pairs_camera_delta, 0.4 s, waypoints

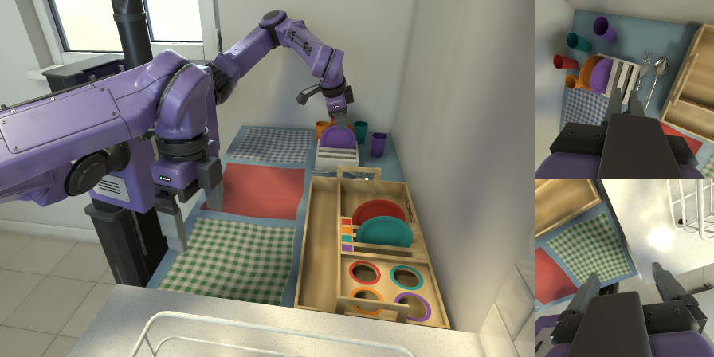R -110 67 529, 2 84 54, -40 50 -77, 94. L 217 -166 993, 33 57 75, -5 81 -59, 16. Base. Camera 1405, -2 -84 -54

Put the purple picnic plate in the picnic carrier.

R: position x=+0 y=+0 z=+0 rotation rx=-0.1 ry=+0.0 rz=+0.0 | L: position x=+5 y=-35 z=+101 rotation rx=+0.6 ry=-3.9 rz=+6.6 | base forward=+0 left=+0 turn_left=+0.0
